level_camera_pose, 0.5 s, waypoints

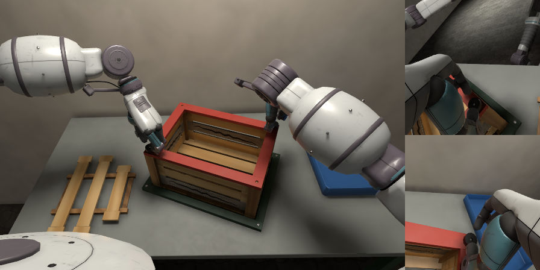R 217 567 609, 0 100 -1, 66 0 75, 17, tips 24 32 133, 26 84 134, 8 54 91. L -175 564 523, 0 100 0, -69 0 72, 17, tips 24 -32 133, 26 -84 134, 8 -55 92. Base. Camera 764, -2 71 71, 100 3 0
R554642402500600499566500575017t500500500i500500500m500500500 L456641381500600500431500572017t500500500i500500500m500500500 B500500500

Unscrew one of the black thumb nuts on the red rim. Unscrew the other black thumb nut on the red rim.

R554644402500600500566500575018t500501501i500500501m500500502 L456643381500600500431500572018t500499501m500500502
